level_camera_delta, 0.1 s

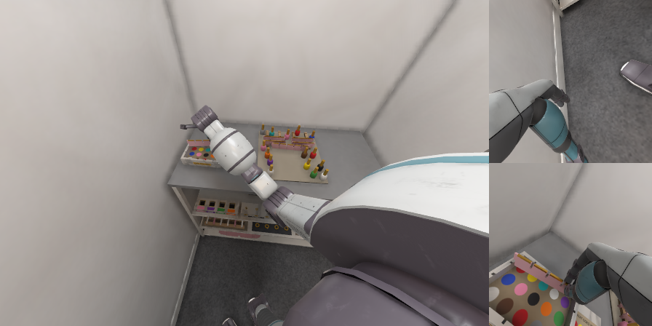R -169 578 680, 2 100 7, 1 -7 100, 0, tips 22 48 153, 30 68 154, 6 69 154. L -333 1269 -234, 4 84 -54, 37 -51 -78, 119, tips 22 14 152, 30 -130 154, 6 -130 154. Base. Head -32 49. Camera 1540, 0 75 66, 100 0 0

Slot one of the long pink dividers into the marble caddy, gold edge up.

R493504502500498502499t500506498i500496499m500498499 L500500500500500500500i500500500m500500500 B500500500 E500500
